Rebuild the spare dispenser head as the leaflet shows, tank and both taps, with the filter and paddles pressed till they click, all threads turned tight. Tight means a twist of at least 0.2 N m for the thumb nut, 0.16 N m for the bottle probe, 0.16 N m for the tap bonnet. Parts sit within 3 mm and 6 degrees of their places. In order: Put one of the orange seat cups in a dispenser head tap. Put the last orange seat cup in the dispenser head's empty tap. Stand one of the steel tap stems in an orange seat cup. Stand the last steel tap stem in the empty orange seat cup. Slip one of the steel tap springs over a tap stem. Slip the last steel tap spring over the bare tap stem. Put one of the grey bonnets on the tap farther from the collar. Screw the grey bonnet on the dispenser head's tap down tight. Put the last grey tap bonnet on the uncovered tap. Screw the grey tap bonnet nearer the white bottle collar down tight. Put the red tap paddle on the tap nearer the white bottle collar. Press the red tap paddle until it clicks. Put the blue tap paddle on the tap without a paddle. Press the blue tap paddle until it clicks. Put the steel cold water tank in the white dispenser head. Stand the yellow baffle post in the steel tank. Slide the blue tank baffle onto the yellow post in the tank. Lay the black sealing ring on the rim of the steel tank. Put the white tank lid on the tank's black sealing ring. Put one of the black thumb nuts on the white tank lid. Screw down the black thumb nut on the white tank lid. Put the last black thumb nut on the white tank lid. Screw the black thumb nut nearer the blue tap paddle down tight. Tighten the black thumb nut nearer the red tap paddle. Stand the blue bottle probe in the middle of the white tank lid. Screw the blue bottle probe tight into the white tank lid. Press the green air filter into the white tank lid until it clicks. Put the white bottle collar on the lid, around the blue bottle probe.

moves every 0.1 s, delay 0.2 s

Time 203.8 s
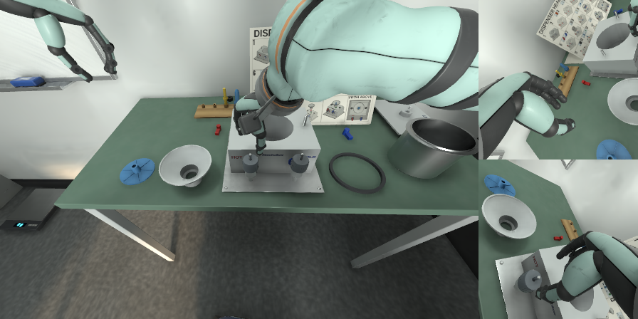C548 R500555315500600500448500586027t513513605i512568605m505536562e585522278 L435525330500600500445500416026t512480604i521442606m505441606e379521267

Rt500498500i500499500
Rt500503500i500496500
Rt500503500
Rt500504500
Rt500505499i500495499
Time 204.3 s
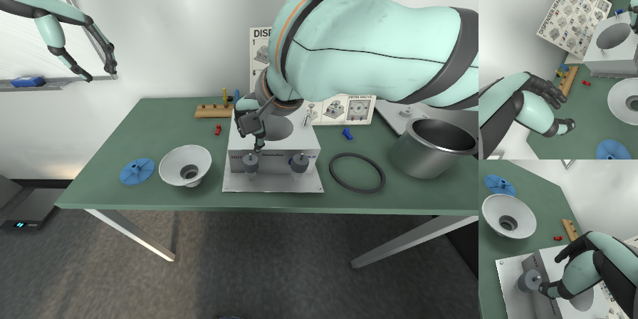C548 R500555315500600500448500586021t513515604i513562605m505536562e585522278 L435525330500600500445500416026t512480604i521442606m505441606e379521267

Rt500500501i500499500
Rt500503500i500497500
Rt501510498i501490498m500500498
Rt500501500i500501500m500500501
Rt500498500m500500501
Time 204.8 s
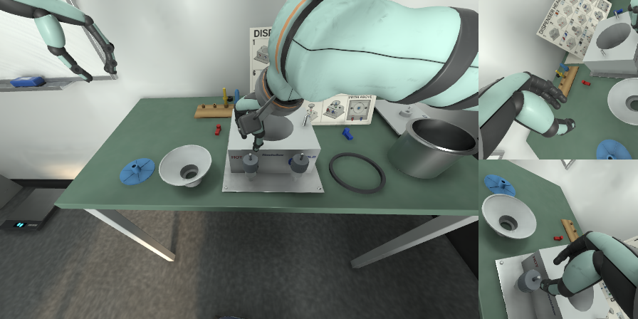C548 R500555315500600500448500586014t513521604i513557605m505536562e585522278 L435525330500600500445500416026t512480604i521442606m505441606e379521267

Ri499506501
hold
hold
B503501500
B512506500
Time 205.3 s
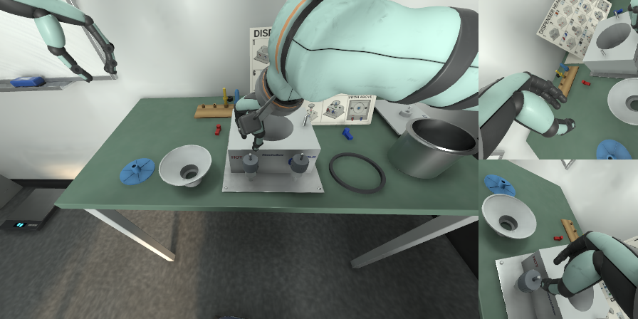C548 R500555315500600500448500586017t513519604i513560605m505536563e585522278 L435525330500600500445500416026t512480604i521442606m505441606e379521267

R500499500 B525513500
B536518500
B542521500
B542520500
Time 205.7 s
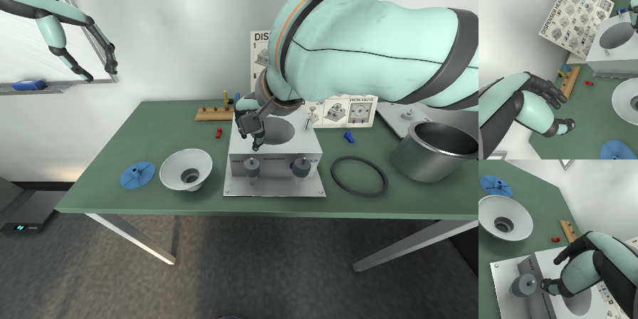C548 R500555316500600501448499586017t513519604i513560605m505536563e583523283 L435525331500600501445500416026t512480604i521442606m505442606e378522272

B535517500
B522511500
hold
hold
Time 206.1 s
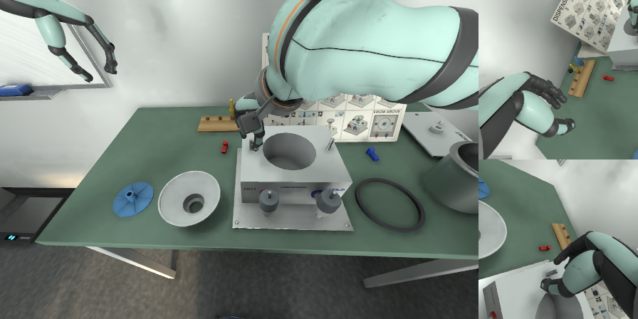C549 R500555314500600500448500586017t513519604i513560605m505536563e585521276 L436525329500600499445500416026t512480604i521442606m505441606e379521265

hold
hold
hold
R500500502
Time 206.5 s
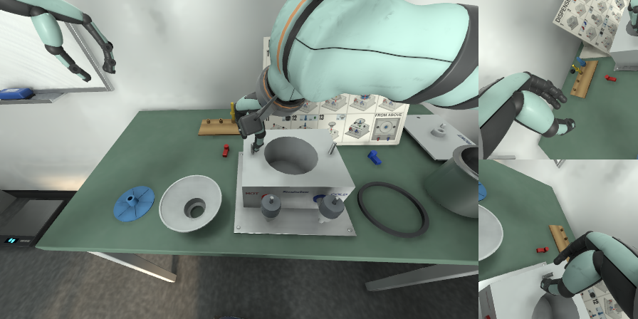C548 R500555315500600500448500586017t513519604i513560605m505536563e585522279 L435525330500600501445500416026t512480604i521442606m505441606e379522268

hold
hold
hold
hold
